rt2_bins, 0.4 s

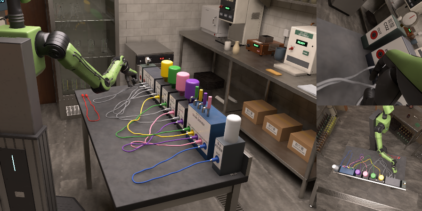R 605 -441 76, -11 -28 -95, 93 -36 -1, 10, tips 17 29 107, 18 64 108, 7 44 74, -10 40 66. Base. Camera -1307 -748 845, 90 6 -42, 9 -100 4

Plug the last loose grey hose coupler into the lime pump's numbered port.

0 132 127 108 131 126 128 229 128 128 128 128 128 128 128 128 128 128 128 128 128 128 128
